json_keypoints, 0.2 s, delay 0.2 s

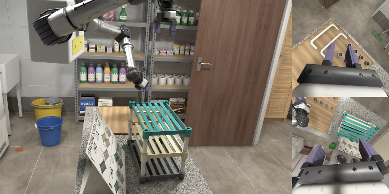R 511 76 1436, 1 2 -100, 69 -72 -1, 94. L 446 397 1020, 52 53 -67, 73 -68 3, 32. Base. Camera 409 -1279 1567, 2 94 -34, 100 0 7
{"right": {"points": [509.9, 73.0, 1555.8, 471.2, 116.9, 1436.5, 550.3, 34.8, 1435.1]}, "left": {"points": [383.5, 333.9, 1100.0, 465.2, 379.6, 1020.6, 427.7, 414.9, 1019.0]}, "base": [0.0, 0.0, 0.000]}

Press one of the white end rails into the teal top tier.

{"right": {"points": [509.8, 73.2, 1555.7, 471.2, 117.0, 1436.4, 550.3, 34.9, 1435.1]}, "left": {"points": [350.8, 429.9, 1043.7, 444.2, 451.4, 966.9, 418.7, 496.1, 965.6]}, "base": [0.0, -0.2, 0.000]}
